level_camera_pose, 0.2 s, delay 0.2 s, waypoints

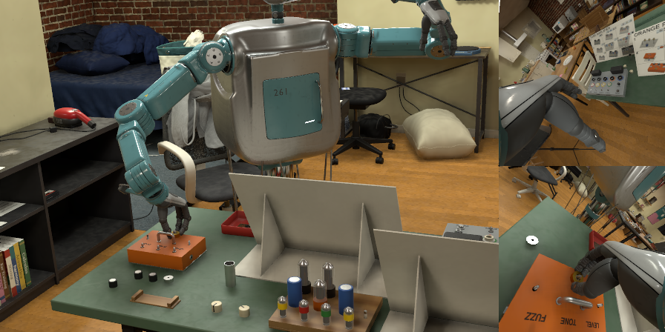R -253 747 1744, -1 100 0, 67 1 74, 19, tips 13 30 124, 23 64 125, 7 63 125. L 516 316 1960, 0 100 0, -41 0 91, 96, tips 15 12 123, 21 -106 124, 4 -106 125. Base. Camera 807, -2 31 95, 100 6 0
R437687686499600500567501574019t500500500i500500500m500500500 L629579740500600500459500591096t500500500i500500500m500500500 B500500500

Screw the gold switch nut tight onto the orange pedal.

R437687686499600500592501540005t503511498i500494499m500496499
